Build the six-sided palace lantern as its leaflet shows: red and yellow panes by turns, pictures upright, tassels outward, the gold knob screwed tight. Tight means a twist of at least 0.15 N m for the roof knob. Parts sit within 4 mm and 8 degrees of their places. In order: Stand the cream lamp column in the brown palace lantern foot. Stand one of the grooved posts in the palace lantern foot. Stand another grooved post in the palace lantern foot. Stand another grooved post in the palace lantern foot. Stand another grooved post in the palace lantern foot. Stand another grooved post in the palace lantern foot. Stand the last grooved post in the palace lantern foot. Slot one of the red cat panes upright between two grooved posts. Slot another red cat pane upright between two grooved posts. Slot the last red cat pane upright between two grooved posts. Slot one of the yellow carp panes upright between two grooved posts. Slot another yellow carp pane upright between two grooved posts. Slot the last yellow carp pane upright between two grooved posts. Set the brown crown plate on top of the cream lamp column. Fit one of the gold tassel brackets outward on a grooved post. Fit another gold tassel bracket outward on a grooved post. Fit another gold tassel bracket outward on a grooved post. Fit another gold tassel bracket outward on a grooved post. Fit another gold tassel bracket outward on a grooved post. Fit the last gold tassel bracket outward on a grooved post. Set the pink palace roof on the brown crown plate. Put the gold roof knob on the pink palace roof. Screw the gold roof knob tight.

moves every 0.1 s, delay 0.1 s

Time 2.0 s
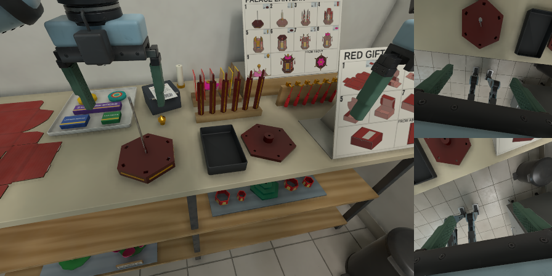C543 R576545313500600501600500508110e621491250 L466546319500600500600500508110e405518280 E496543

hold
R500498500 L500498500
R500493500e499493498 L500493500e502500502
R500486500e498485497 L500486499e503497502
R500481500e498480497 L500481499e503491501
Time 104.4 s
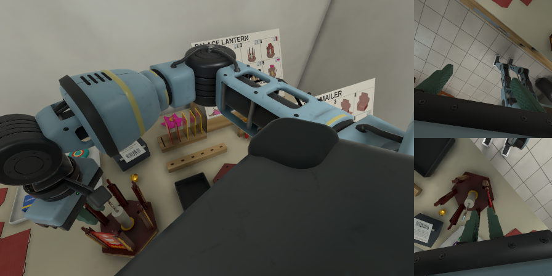C547 R442599290499600500485500401018e502546337 L393565195500600500571500571110e398541125 E455546

R511497552500515500500
R511506556500516500500
R511512557500516500500
R511513557500516500500
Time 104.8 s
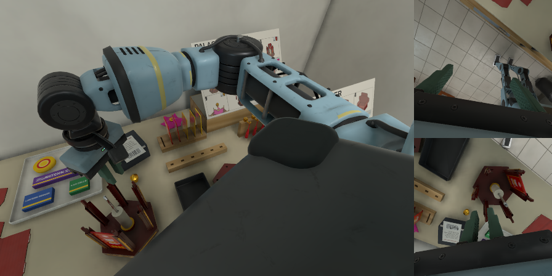C547 R446598314499600500462500407018e515544344 L393565195500600500571500571110e398541125 E455546

R511513557500517500500
R511513557500517500500e522503507
R511513557500516500500e520502506
R511512557501516500500e515504504
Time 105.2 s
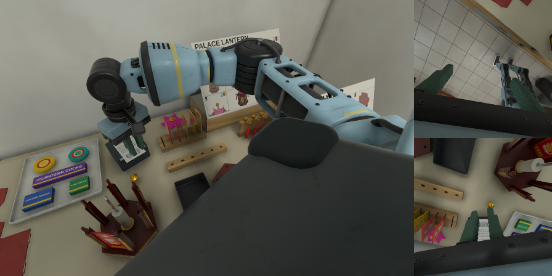C547 R451604339499600500440499420018e527547349 L393565195500600500571500571110e398541125 E455546

R511513557501516500500e511506502
R510512557500516500500e506505501
R511514557500517500500e502506500
R511513556501516500500e497506499
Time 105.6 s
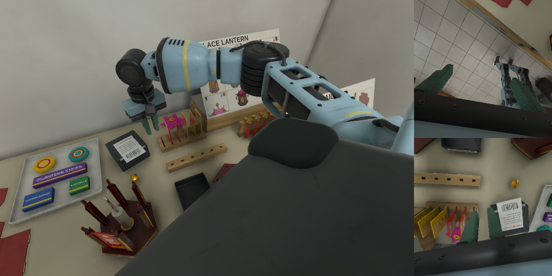C547 R456610365500600499422499437018e532549350 L393565195500600500571500571110e398541125 E455546

R509510550501514501500e492504498
R508510541500512500500
R505507530501509500500
R502504518501505500500
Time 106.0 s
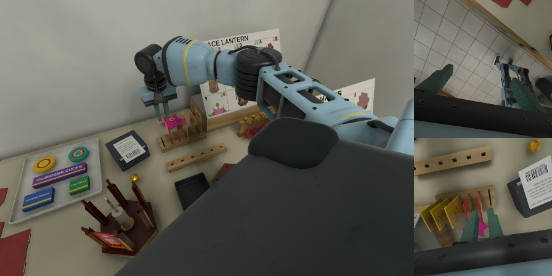C547 R460614385500600499411499455018e528552349 L393565195500600500571500571110e398541125 E455546

R500502508501502500500
hold
hold
hold
R499505500500500499500
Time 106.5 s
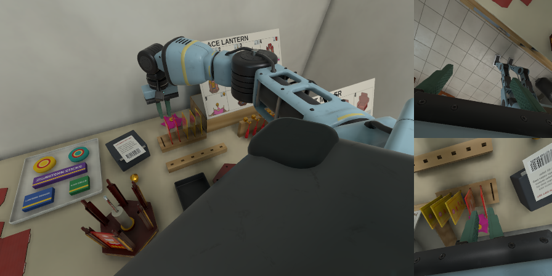C547 R461615389499600500410500457018e526553348 L393565195500600500571500571110e398541125 E455546

R498510499501500498500
R498516499501500498500
R499518499501501498500
R500516500
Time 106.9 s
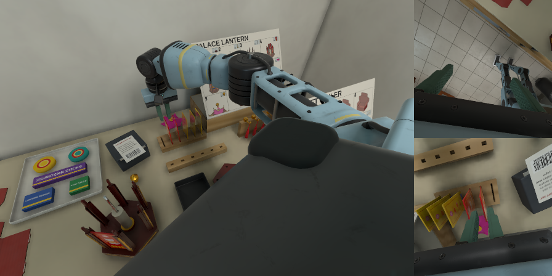C547 R460619388502600501409502458018e524554347 L393565195500600500571500571110e398541125 E455546

R500512500
R500507499
hold
hold
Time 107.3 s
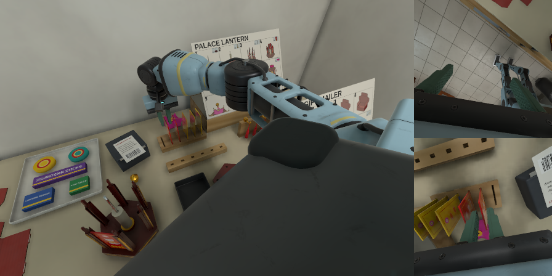C547 R460625388503600502409503458018e523557346 L393565195500600500571500571110e398541125 E455546

R500500501500500500482
hold
hold
hold
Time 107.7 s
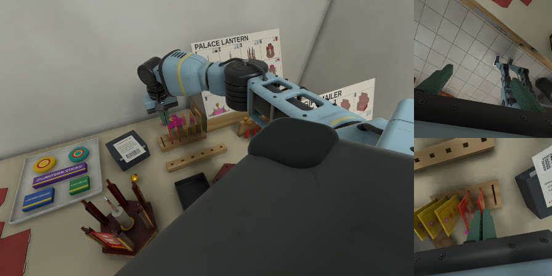C547 R460625388503600502409503458002e523557346 L393565195500600500571500571110e398541125 E455546

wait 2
R499493499
R499485499
R499475499
R498469495500501500500
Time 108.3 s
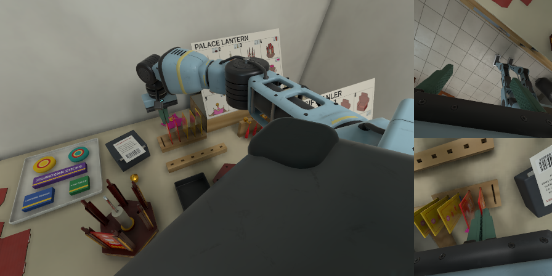C547 R460622388503600502409503458002e523556347 L393565195500600500571500571110e398541125 E455546

R494463484500506500500e505479504
R489461472500511500500
R484465459499515500500
R481472450499518500500
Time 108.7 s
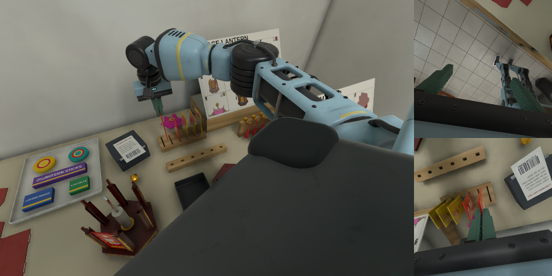C547 R457606381502600502406503466002e526548348 L393565195500600500571500571110e398541125 E455546

R480474447500519500500
R480475446499519501500e491487497
R479475446499520501500e487486495
R479475446499520501500e482487493
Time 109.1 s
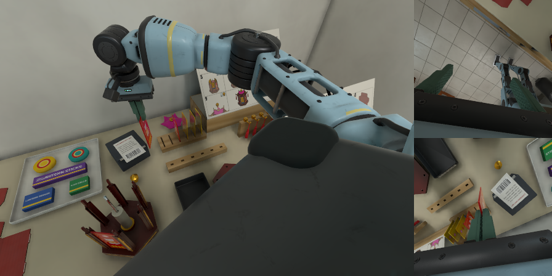C547 R447593356502600501400502498002e522541347 L393565195500600500571500571110e398541125 E455546

R479475446500520500500e479488491
R479474447500520501500e476487489
R479475447500520501500e475486487
R480474448500520501500e473484484
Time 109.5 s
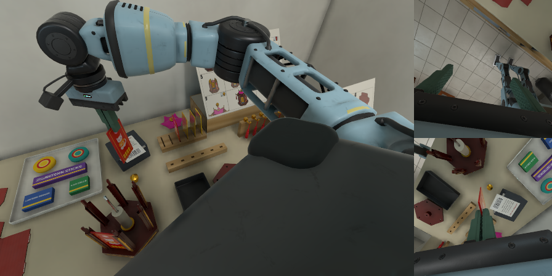C547 R439583335501600500403501524002e515537344 L393565195500600500571500571110e398541125 E455546

R481478451500518500500e474486482
R483482457500516501500e475487482
R488496468500512501500
R492509479500508500500
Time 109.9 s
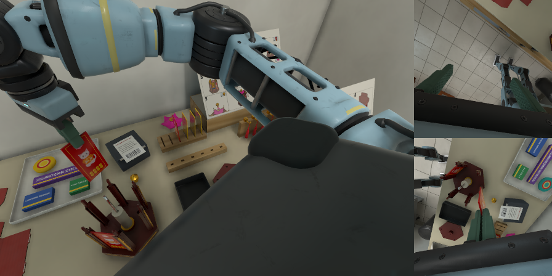C547 R431573313500600501413499550002e504530336 L393565195500600500571500571110e398541125 E455546

R496515490499504500500
R498515497
R500509500
hold
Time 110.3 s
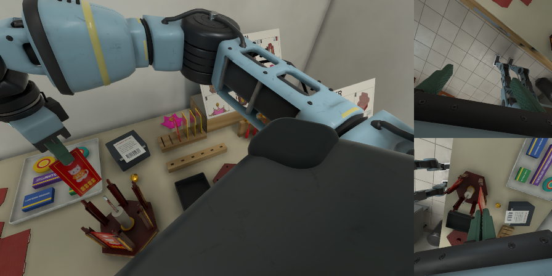C547 R429578307500600500417500556002e501533334 L393565195500600500571500571110e398541125 E455546

hold
R500500500
R500501500
R501504502
R502509503
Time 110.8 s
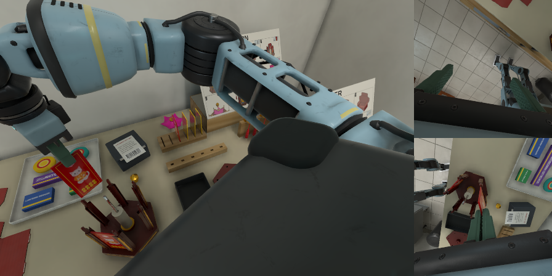C547 R429579307499600500417500556002e501533335 L393565195500600500571500571110e398541125 E455546

R502515502
R501518501
R500516500
R500512500
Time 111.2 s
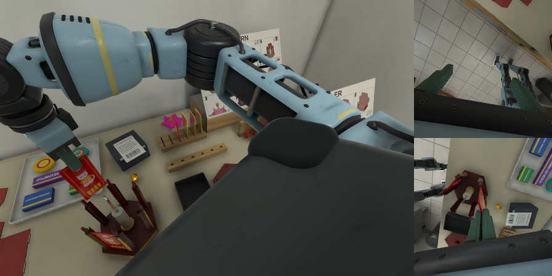C547 R429585308499600500417500556002e502537336 L393565195500600500571500571110e398541125 E455546

R500509500
R500507500
R500504500
hold
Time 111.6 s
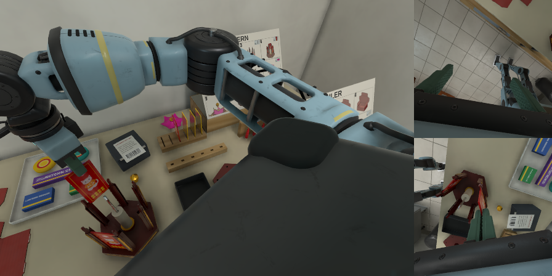C547 R429589308499600500417500556002e502539336 L393565195500600500571500571110e398541125 E455546

hold
R500506500
R500513500
R500521500e500507500
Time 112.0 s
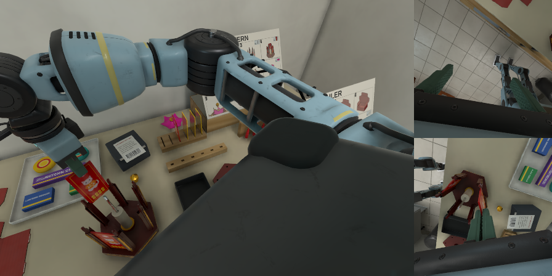C547 R429591308499600500417500556002e502541336 L393565195500600500571500571110e398541125 E455546

R500526500
R500529500
R500530500
R500529500
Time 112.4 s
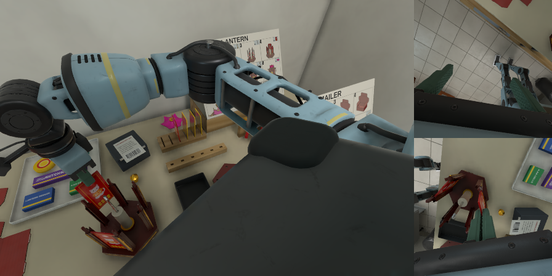C547 R429602308500600500417500556002e502545336 L393565195500600500571500571110e398541125 E455546

R500529500
R500527500
R500523500
R500517500
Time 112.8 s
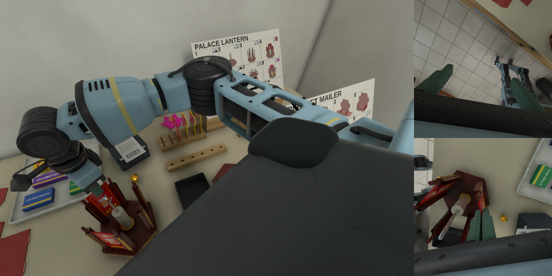C547 R429614308500600500417500556002e501552336 L393565195500600500571500571110e398541125 E455546

R500510500e499502500
R500505500
hold
hold
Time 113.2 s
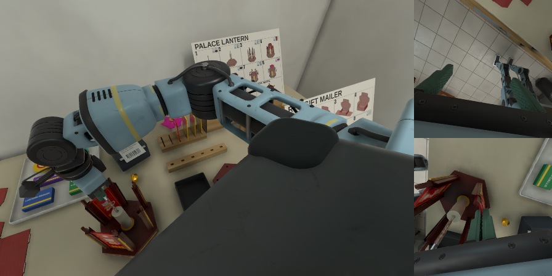C547 R429618308499600500417499556002e501554335 L393565195500600500571500571110e398541125 E455546

hold
R500500500
hold
hold
hold
R500500500500500500516
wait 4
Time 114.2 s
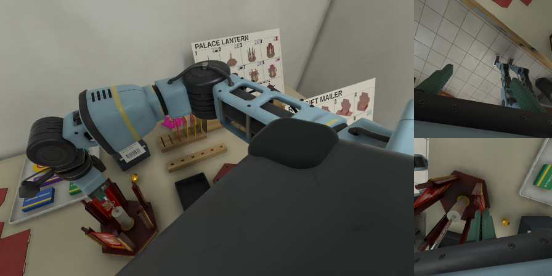C547 R429618308499600500417500556002e501554335 L393565195500600500571500571110e398541125 E455546

hold
hold
hold
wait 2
R500495500
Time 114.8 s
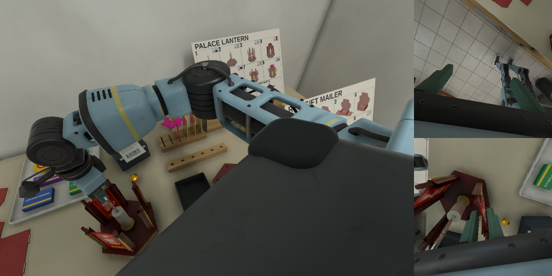C547 R429618308499600500417500556018e501554335 L393565195500600500571500571110e398541125 E455546

R500488500
R501479502
R503473505500499500500
R507473513500495500500
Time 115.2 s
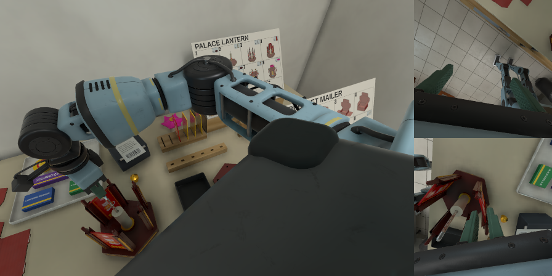C547 R430612309499600500417499556018e502551336 L393565195500600500571500571110e398541125 E455546

R511478523500491500500
R517489536500487500500
R522499547500484500500e530496517
R525504552500482500500e532498516
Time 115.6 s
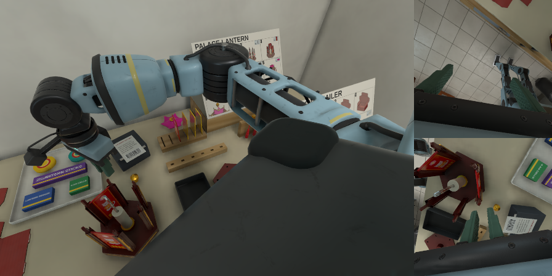C547 R436604321499600500409499542018e509547341 L393565195500600500571500571110e398541125 E455546

R525505553500482500500e531501514
R525506553500481500500e529503512
R525506553500481499500e527503509
R525505553500481500500e524501507
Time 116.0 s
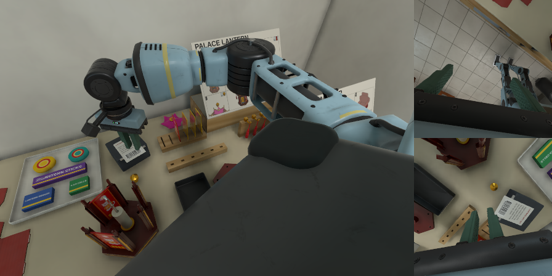C547 R447606345499600500401499515018e523547347 L393565195500600500571500571110e398541125 E455546

R525506553500481500500
R525506553500481500500
R524505553500481500500
R525505553500481500500
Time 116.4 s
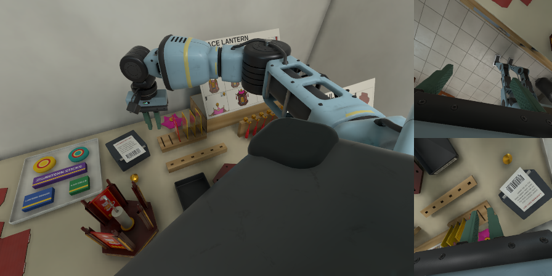C547 R458609369499600499401499486018e532548350 L393565195500600500571500571110e398541125 E455546

R524505550501482500500
R520505542501485500500e501500500
R515507532500488500500e497500499
R508509519500493500500
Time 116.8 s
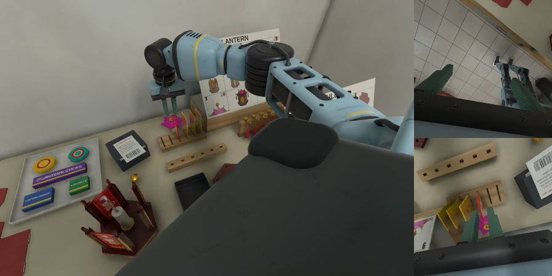C547 R468612390500600499408499461018e534550350 L393565195500600500571500571110e398541125 E455546

R503511509501497500500
R500508503
hold
hold
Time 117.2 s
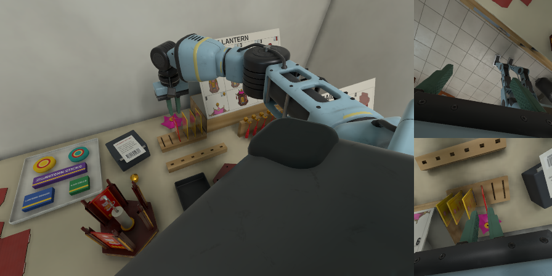C547 R469615393500600499409499458018e533551350 L393565195500600500571500571110e398541125 E455546

hold
R499505499
R497510498501500499500
R496516497502499498500
R496518498502499498500
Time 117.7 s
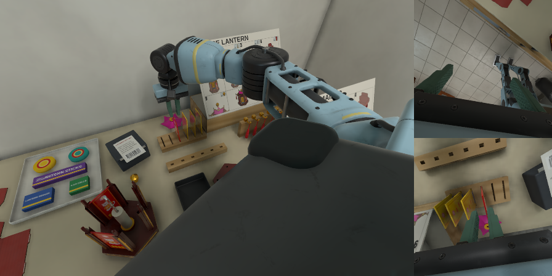C547 R469617392500600500409500458018e532552350 L393565195500600500571500571110e398541125 E455546

R499517499
R500512500
R500506500
R500502500
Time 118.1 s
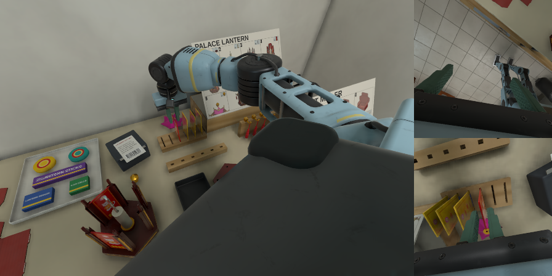C547 R468624392502600502410503457018e530556349 L393565195500600500571500571110e398541125 E455546

hold
R500500500500500499482
hold
R500500500
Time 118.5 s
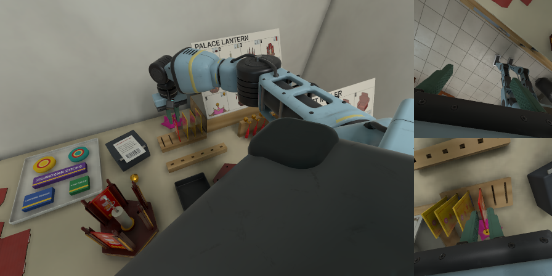C547 R468625392503600502410503457005e529556348 L393565195500600500571500571110e398541125 E455546

hold
hold
hold
R500494500
R499486500
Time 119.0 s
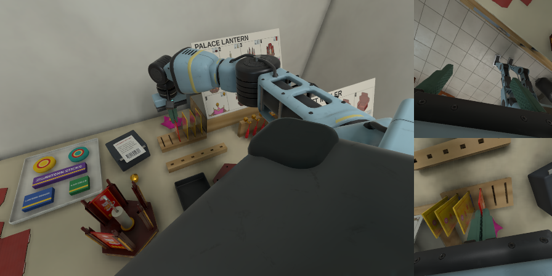C547 R468625392503600502410504457002e529556348 L393565195500600500571500571110e398541125 E455546

R499476499
R499470495
R498464484e513480504
R497462472499501501500e516479505
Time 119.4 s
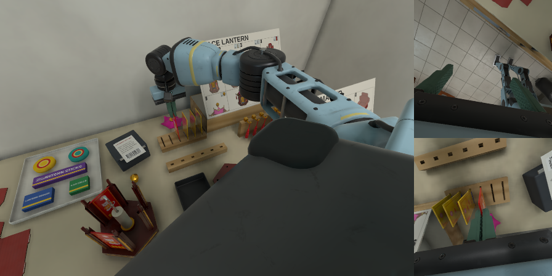C547 R467615391503600502410503457002e531552349 L393565195500600500571500571110e398541125 E455546

R495466458e515483504
R493473448e513487502
R492476444
R492477443499500500500
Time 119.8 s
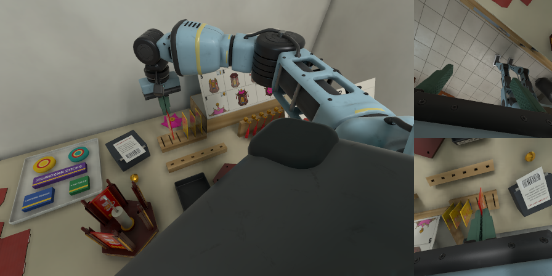C547 R465599371501600502409502458002e539543351 L393565195500600500571500571110e398541125 E455546

R492477443499500501500
R492477443
R492477443498500500500e490488498
R491477444498500500500e484485496
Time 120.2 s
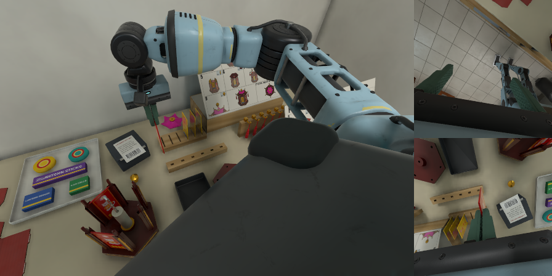C547 R462590349500600502409501458002e538540351 L393565195500600500571500571110e398541125 E455546

R491477443e481486495
R491477444499500501500e479486494
R492479447
R493480452
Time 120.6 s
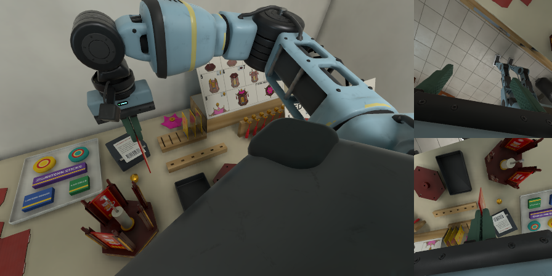C547 R458580324500600500409500458002e531533349 L393565195500600500571500571110e398541125 E455546

R495489463
R496498475
R498506487
R499511496
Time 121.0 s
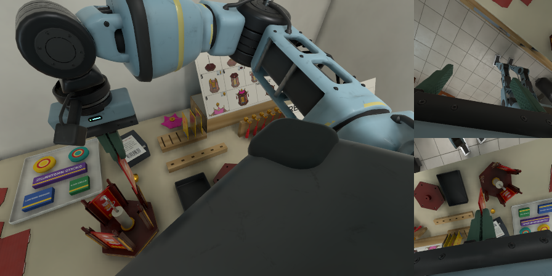C547 R456575307499600500409499458002e522530346 L393565195500600500571500571110e398541125 E455546

R500508500499500501500
R500503500
hold
hold
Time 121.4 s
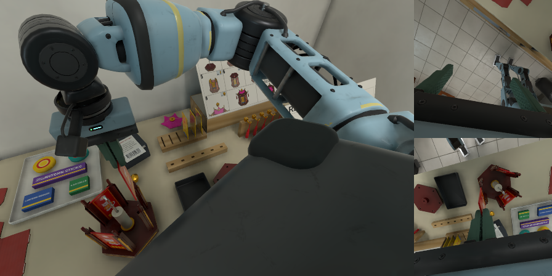C547 R456578306498600499409498458002e522532346 L393565195500600500571500571110e398541125 E455546

R500505500
R500511500
R500516500
R500518500e501506501
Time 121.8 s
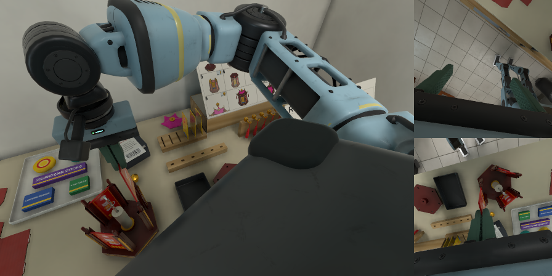C547 R456580306499600499409498458002e522533346 L393565195500600500571500571110e398541125 E455546

R500516500
R500512500
R501510500
R501507500
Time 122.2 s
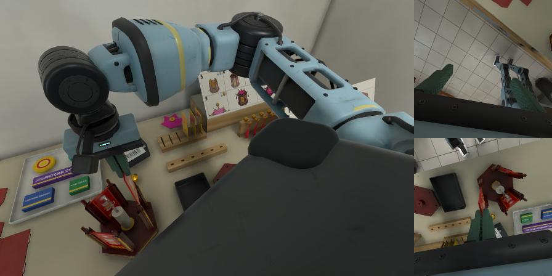C547 R455587306499600499409498458002e522536347 L393565195500600500571500571110e398541125 E455546

R500504500
hold
hold
hold
R500505500
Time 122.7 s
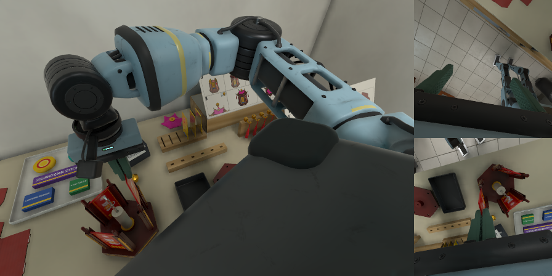C547 R456589306499600499409498458002e522537347 L393565195500600500571500571110e398541125 E455546

R500512500
R500521500
R500526500
R500529500
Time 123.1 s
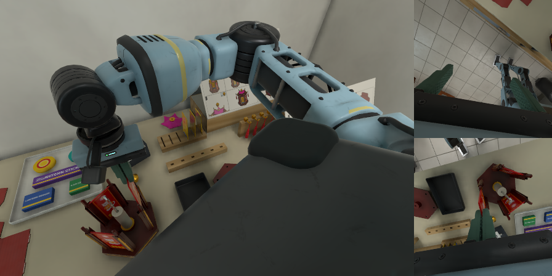C547 R455594306498600499409498458002e522540347 L393565195500600500571500571110e398541125 E455546

R500530500e499512500
R500530500
R500529500
R500526500
